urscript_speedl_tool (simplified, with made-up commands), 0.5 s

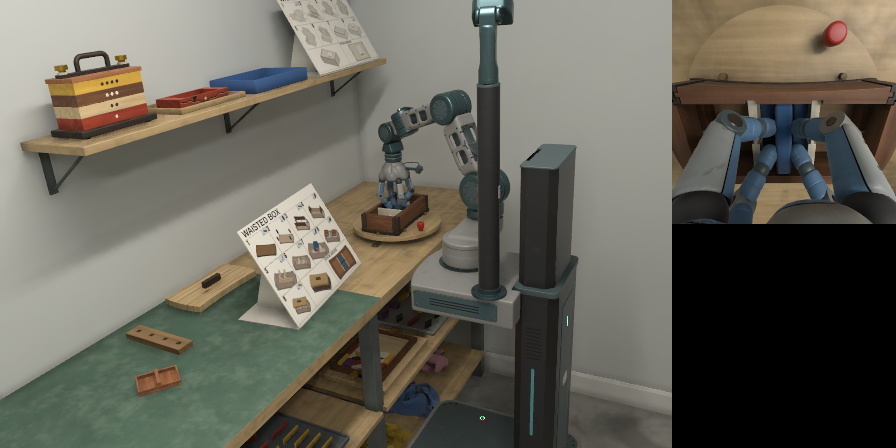R 149 721 2075, 0 100 0, -97 0 -24, 29, tips 0 -24 157, 23 0 157, 0 23 157, -24 0 157. Base. Camera 817, -3 35 94, 100 9 0

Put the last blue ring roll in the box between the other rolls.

speedl(in_tool([0.001, 0.000, 0.000, 0.00, -0.01, 0.00]), a=5)
rq_move(198)
set_thumb([0.000, -0.013, 0.003])
set_index([0.020, 0.000, 0.006])
set_middle([0.002, 0.022, 0.006])
set_ring([-0.019, 0.000, 0.006])
set_base([0.000, 0.000, 0.000])
